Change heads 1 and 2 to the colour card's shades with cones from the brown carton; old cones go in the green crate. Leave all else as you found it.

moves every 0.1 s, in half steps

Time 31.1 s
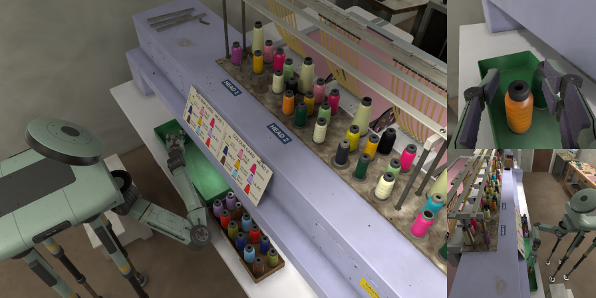C548 R411848590484526595599500516055e446862450

R514386489500506500500e538432516
R513380493500508500500e538428527
R513376493502510500500e537422529
R515376495502512500500e535416527
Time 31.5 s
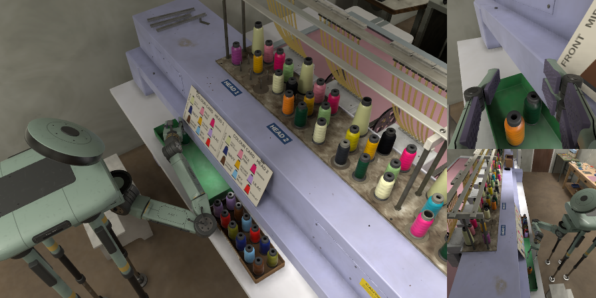C548 R414822588491526596600500510055e454846455

R520380498502514500500e528410527
R525380501502516500500
R529382504502518500500
R534382507500518500500
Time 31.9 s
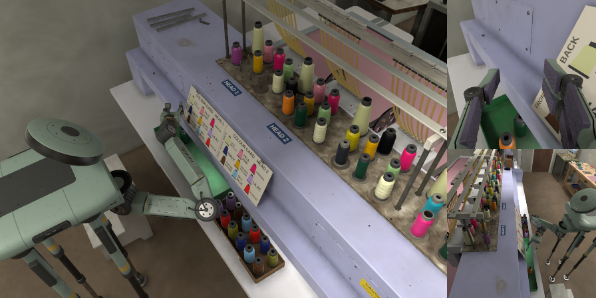C548 R419795589503526596600500497055e459825461

R536384507500518500500
R539384508502518500500
R543388511502520500500
R553390517502522500500
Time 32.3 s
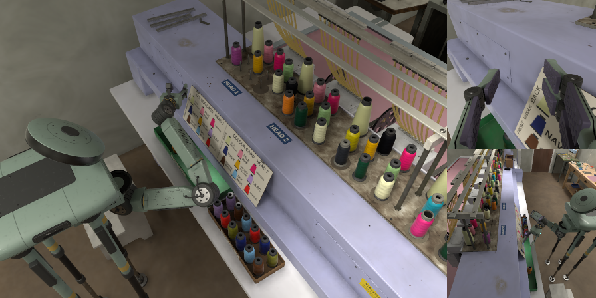C548 R429770591516526595599500483055e459805467

R562396521502524500500
R573408527502526500500
R585418533502526500500
R594436537500526498500
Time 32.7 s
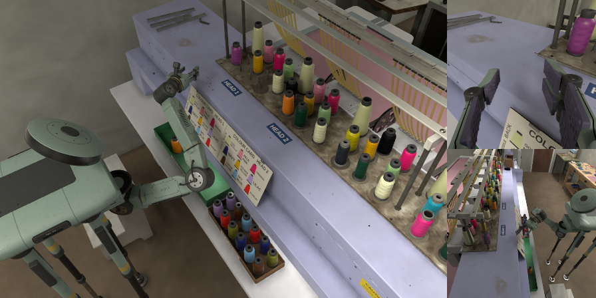C548 R445750597533527590594500465055e455788473

R601448544502528498500
R606464547502528500500e489480555
R611476550502528500500e492494569
R609486550502528498500e490494566
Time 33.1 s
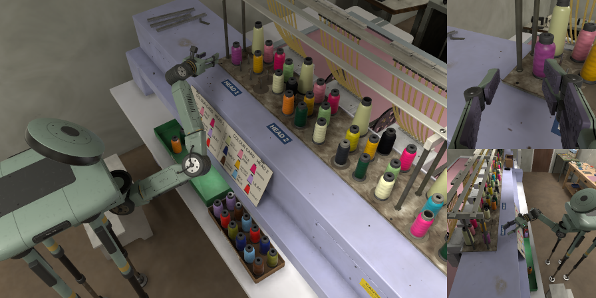C548 R468743608551527582585501447055e452782486

R598490546502524498500e487496564
R577492535502518498500e492508559
R553498526500514498500e493508544
R527502513
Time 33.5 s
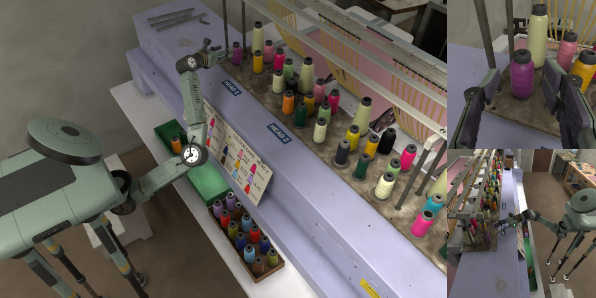C548 R482741615560527575578500437055e449782498

hold
hold
hold
hold
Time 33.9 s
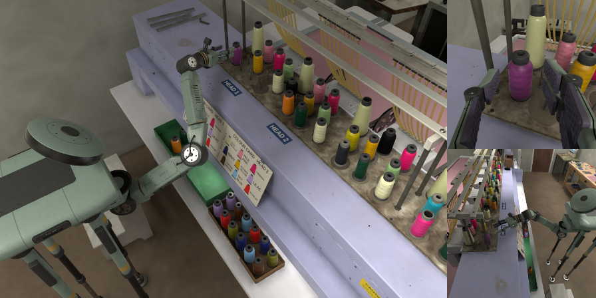C548 R483741615561526575578500437055e449782498

hold
R509508512
R520514524
R531522538
